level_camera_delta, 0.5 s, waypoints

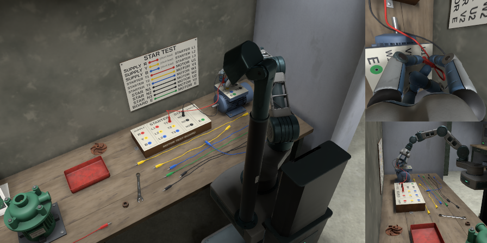R 182 1064 1514, -35 85 38, 30 -28 91, 0, tips 0 -24 157, 25 0 161, 0 -23 98, 4 0 143. Base. Camera 2006, -4 67 74, 100 7 0

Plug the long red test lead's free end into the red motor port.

R501504502500480500501t500501500i482500492m500499500r507500495 B500500500
